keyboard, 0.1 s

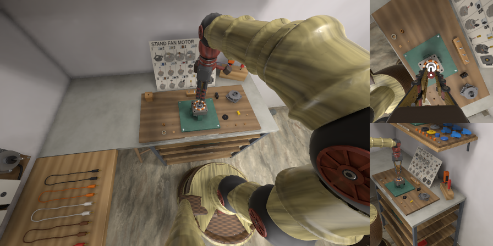R 83 470 415, 0 100 -1, 34 1 94, 20. Camera 677, 0 88 47, 100 0 0

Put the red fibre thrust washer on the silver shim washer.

> f12 x4
